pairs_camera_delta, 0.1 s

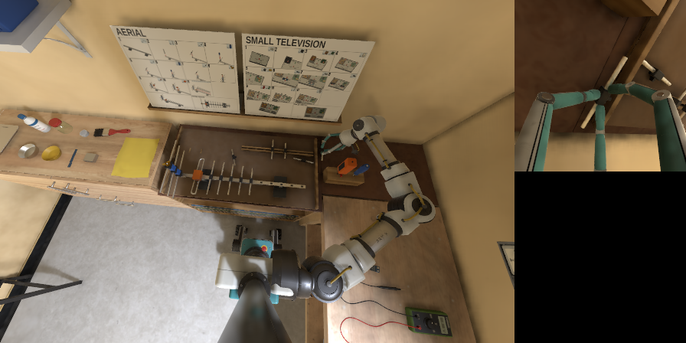R 391 -125 1002, -39 27 88, -90 -31 -30, 19, tips 0 -6 198, 18 10 199, -18 10 199. Base. Camera 934, -1 -36 -93

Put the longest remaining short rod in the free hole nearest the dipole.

position x=+5 y=-5 z=-48 rotation rx=-8.5 ry=+0.0 rz=+14.0 grip=-16 thumb thumb_x=+0 thumb_y=+17 thumb_z=-8 index index_x=-26 index_y=-14 index_z=-11 middle middle_x=+25 middle_y=-15 middle_z=-11 | base forward=+0 left=+0 turn_left=+0.0
